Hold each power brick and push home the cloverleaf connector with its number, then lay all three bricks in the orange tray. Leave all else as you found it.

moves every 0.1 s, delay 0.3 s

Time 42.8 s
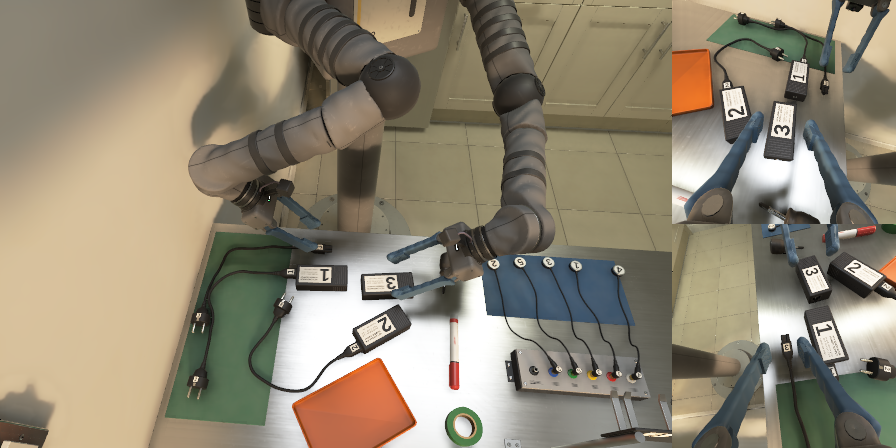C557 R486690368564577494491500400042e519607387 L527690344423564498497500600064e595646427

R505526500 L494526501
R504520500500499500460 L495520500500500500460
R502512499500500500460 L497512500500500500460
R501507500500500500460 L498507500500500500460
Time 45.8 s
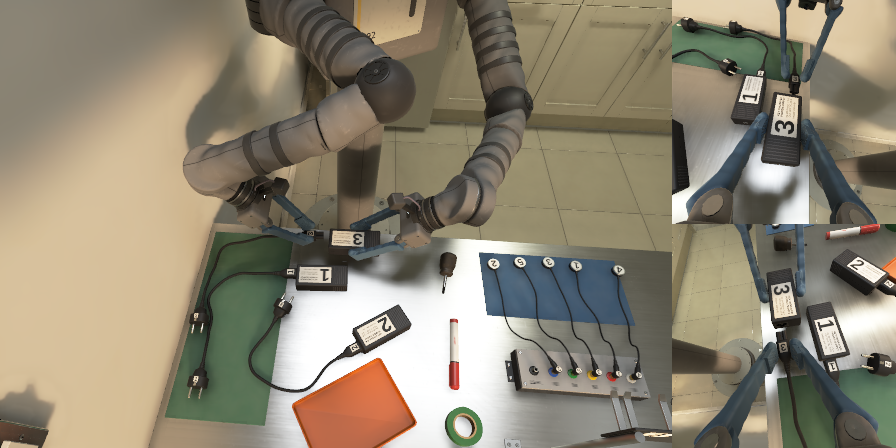C557 R484690370564577495493500400019e518608386 L507691366424565506508500600049e597660434

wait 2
R501500499500502500500
R503500498501504500500
R504500498501504500500
R505500499
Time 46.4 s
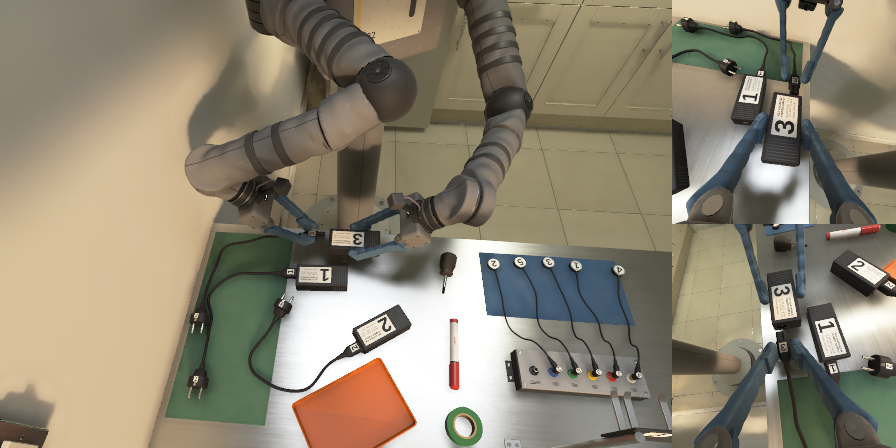C557 R484690370564577495493500400019e518608386 L507691366424565506508500600049e596660434

R505500500
R504500500
R504500500
R504500500
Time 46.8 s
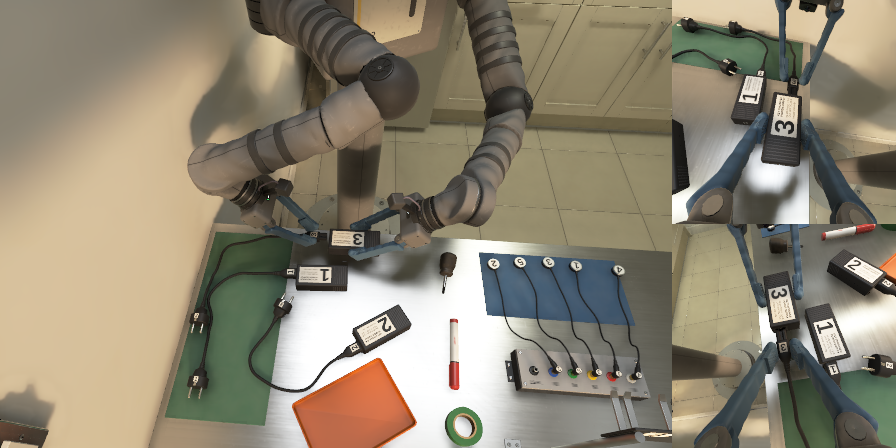C557 R485690369564577494489501401019e519607387 L507691366424565506508500600049e597660434

R505500500
R505500500
hold
hold
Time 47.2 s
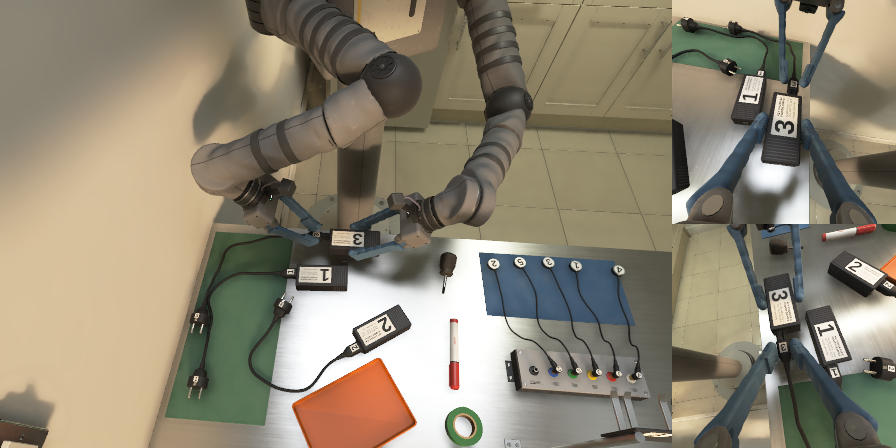C557 R487690369564577493489501401019e520607388 L507691366424565506508500600049e597660434

R502500500500500500500
hold
hold
R499501500
R496501500
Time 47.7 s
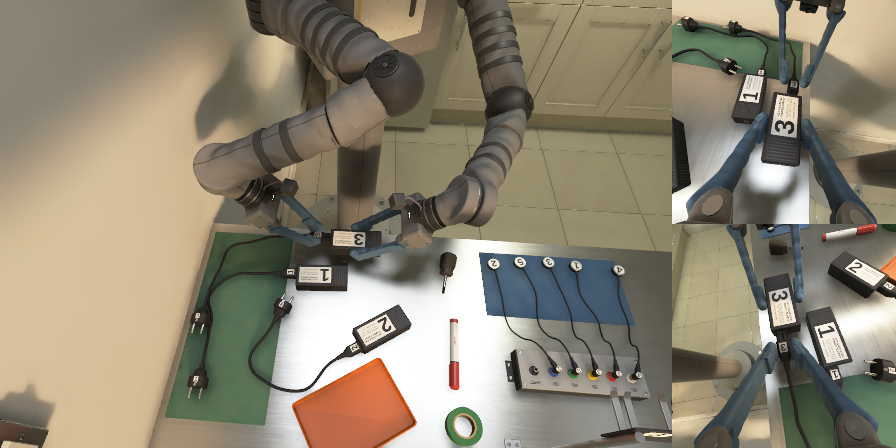C557 R487690369564577493489501401019e521607389 L508691365424565506508500600049e597660434

hold
R499501500
R502500500e503503502
R505500500
